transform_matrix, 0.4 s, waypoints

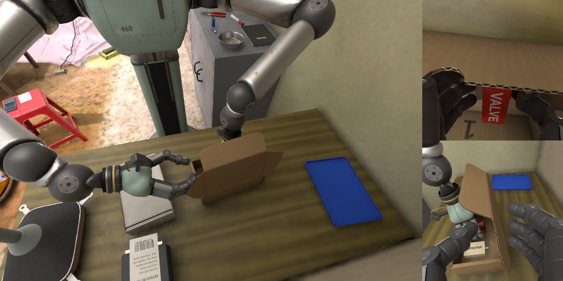R 604 38 237, -2 95 -31, 100 2 0, 36, tips 0 -27 145, 23 26 147, 0 26 146, -23 26 147. L 527 205 27, 24 0 -97, -13 99 -3, 38, tips 0 28 145, 23 -28 146, 0 -27 147, -23 -27 147. Base. Camera 814 38 674, -54 16 -82, 25 97 2
right matrix: -0.003 1.000 -0.024 0.604 0.312 0.024 0.950 0.038 0.950 -0.005 -0.312 0.237; gripper: 0.036; thumb: 0.000 -0.027 0.145; index: 0.023 0.026 0.147; middle: 0.000 0.026 0.146; ring: -0.023 0.026 0.147
left matrix: -0.962 -0.128 0.240 0.527 -0.131 0.991 0.000 0.205 -0.238 -0.031 -0.971 0.027; gripper: 0.038; thumb: 0.000 0.028 0.145; index: 0.023 -0.028 0.146; middle: 0.000 -0.027 0.147; ring: -0.023 -0.027 0.147
base: 0.000 0.000 0.000

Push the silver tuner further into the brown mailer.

right matrix: -0.003 1.000 -0.024 0.604 0.313 0.024 0.949 0.038 0.950 -0.005 -0.313 0.237
left matrix: -0.958 -0.127 0.258 0.540 -0.131 0.991 0.002 0.209 -0.256 -0.032 -0.966 0.030; gripper: 0.023; thumb: 0.000 0.018 0.142; index: 0.023 -0.025 0.146; middle: 0.000 -0.020 0.146; ring: -0.023 -0.021 0.145
